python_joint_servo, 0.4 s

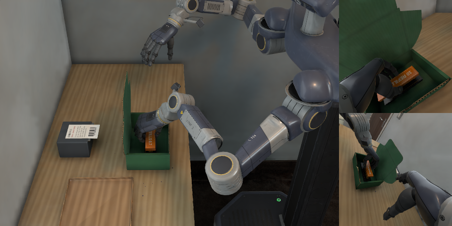R joints 73 90 -73 101 106 -59 -20, 501 -231 1019, 18 13 -97, 68 70 22, 96, tips 15 -12 123, 21 106 124, 4 106 125, -13 107 122, -28 104 102. L joints 29 71 -87 95 43 -64 68, 539 4 853, -1 -25 -97, -99 13 -2, 31, tips 15 -21 125, 21 -68 126, 4 -66 126, -12 -63 122, -28 -63 109. Torso joints 497. Base. Camera 478 1131 1830, -1 -79 -62, -100 1 0
right.servo_j([1.271, 1.573, -1.273, 1.761, 1.857, -1.021, -0.346])
right.gripper.move(0.096)
right.move_thumb(0.015, -0.012, 0.123)
right.move_index(0.021, 0.106, 0.124)
right.move_middle(0.004, 0.106, 0.125)
right.move_ring(-0.013, 0.107, 0.122)
right.move_little(-0.028, 0.104, 0.102)
left.servo_j([0.503, 1.241, -1.524, 1.659, 0.758, -1.112, 1.190])
left.gripper.move(0.031)
left.move_thumb(0.015, -0.021, 0.125)
left.move_index(0.021, -0.068, 0.126)
left.move_middle(0.004, -0.066, 0.126)
left.move_ring(-0.012, -0.063, 0.122)
left.move_little(-0.028, -0.063, 0.109)
torso.move(0.497)
base.move(0.000, 0.000, 0.000)

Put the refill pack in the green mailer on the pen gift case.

right.servo_j([1.271, 1.574, -1.272, 1.760, 1.858, -1.022, -0.345])
left.servo_j([0.516, 1.186, -1.584, 1.629, 0.698, -1.038, 1.194])
left.gripper.move(0.016)
left.move_thumb(0.014, -0.041, 0.121)
left.move_index(0.020, -0.058, 0.123)
left.move_middle(0.004, -0.060, 0.123)
left.move_ring(-0.012, -0.059, 0.121)
